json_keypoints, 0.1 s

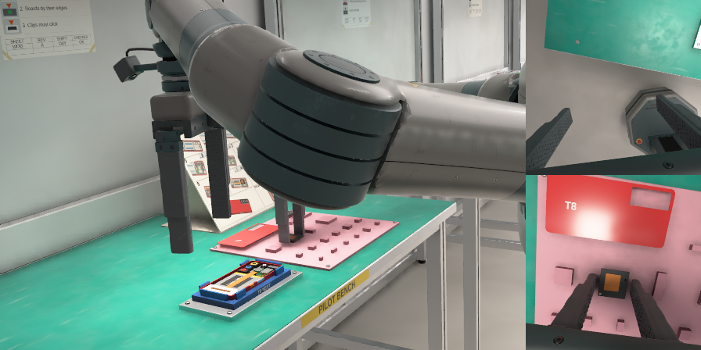R 585 -346 18, 0 0 -100, -34 -94 0, 52. L 529 320 246, 0 0 -100, 0 -100 0, 128. Camera 233 1052 476, 27 -94 -22, -96 -27 -7
{"right": {"points": [585.1, -346.3, 138.0, 597.0, -312.4, 17.9, 572.7, -380.4, 18.0]}, "left": {"points": [528.9, 320.3, 366.4, 528.7, 246.4, 246.3, 528.6, 394.4, 246.4]}}

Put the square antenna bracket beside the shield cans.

{"right": {"points": [584.7, -346.5, 138.0, 594.0, -319.7, 18.0, 574.8, -373.8, 18.1]}, "left": {"points": [529.1, 320.5, 366.3, 528.8, 246.5, 246.3, 528.6, 394.5, 246.4]}}
